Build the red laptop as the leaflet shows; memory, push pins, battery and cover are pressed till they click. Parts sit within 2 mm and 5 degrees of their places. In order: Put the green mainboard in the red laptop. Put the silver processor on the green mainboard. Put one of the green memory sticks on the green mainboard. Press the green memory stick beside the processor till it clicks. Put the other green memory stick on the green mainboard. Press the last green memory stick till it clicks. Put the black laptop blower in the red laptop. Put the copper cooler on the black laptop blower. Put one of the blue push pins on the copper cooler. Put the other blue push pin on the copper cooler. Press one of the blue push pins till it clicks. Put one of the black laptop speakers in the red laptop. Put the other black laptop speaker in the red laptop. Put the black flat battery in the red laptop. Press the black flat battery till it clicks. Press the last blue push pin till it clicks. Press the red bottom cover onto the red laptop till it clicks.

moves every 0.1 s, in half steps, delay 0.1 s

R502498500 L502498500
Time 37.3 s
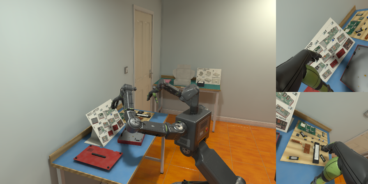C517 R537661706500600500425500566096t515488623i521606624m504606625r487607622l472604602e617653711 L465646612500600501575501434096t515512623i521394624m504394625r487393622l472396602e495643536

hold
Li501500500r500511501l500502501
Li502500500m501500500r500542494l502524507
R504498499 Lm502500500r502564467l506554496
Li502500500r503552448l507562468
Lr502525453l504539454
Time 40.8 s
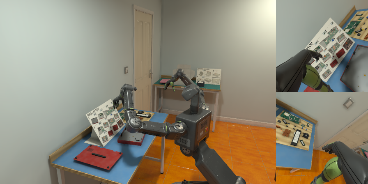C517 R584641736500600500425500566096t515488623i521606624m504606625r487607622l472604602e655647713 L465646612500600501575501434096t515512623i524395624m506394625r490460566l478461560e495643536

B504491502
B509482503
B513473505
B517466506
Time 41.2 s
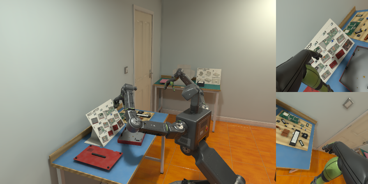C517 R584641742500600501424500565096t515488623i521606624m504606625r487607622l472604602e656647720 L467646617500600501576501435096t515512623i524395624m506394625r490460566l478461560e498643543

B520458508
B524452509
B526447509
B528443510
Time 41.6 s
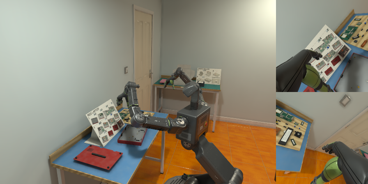C517 R586641763500600500423500564096t515488623i521606624m504606625r487607622l472604602e658647743 L472646635500600501577501436096t515512623i524395624m506394625r490460566l478461560e505643561

B530439511
B531438512
B531437511
B530438511
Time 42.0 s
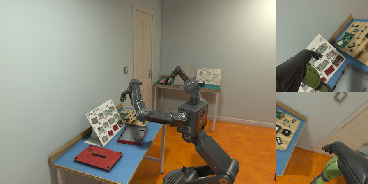C517 R588642791500600500421500561096t515488623i521606624m504606625r487607622l472604602e660647773 L478646659500600501579501439096t515512623i524395624m506394625r490460566l478461560e513643586

B529440511
B527444510
B525449509
B523454508
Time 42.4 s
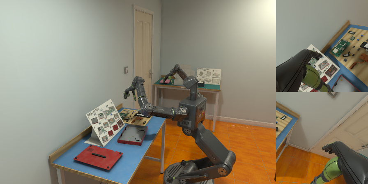C517 R590642814500600500419500559096t515488623i521606624m504606625r487607622l472604602e662647794 L483646679500600501581501441096t515512623i524395624m506394625r490460566l478461560e519643604

B520461507
B516468506
B511476504
B507484503
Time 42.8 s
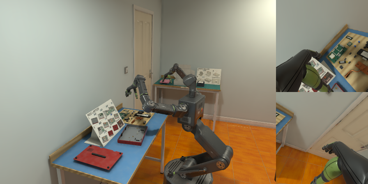C517 R590642831500600500418500557096t515488623i521606624m504606625r487607622l472604602e662647814 L486646694500600500582501443096t515512623i524395624m506394625r490460566l478461560e524643620

hold
hold
R499496494
hold
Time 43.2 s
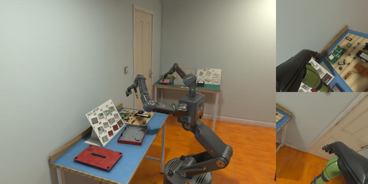C517 R590641833500600500418500557096t515488623i521606624m504606625r487607622l472604602e663647818 L487646695500600501582501443096t515512623i524395624m506394625r490460566l478461560e525643624

hold
hold
hold
hold
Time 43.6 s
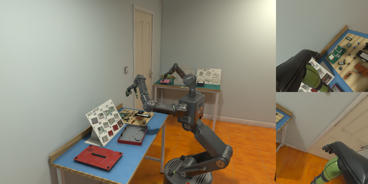C517 R590642833500600500418500557096t515488623i521606624m504606625r487607622l472604602e663647818 L487646696500600501582501443096t515512623i524395624m506394625r490460566l478461560e525643624

hold
L488512512500498500500
L474528530500494500500
L457538551500490500500
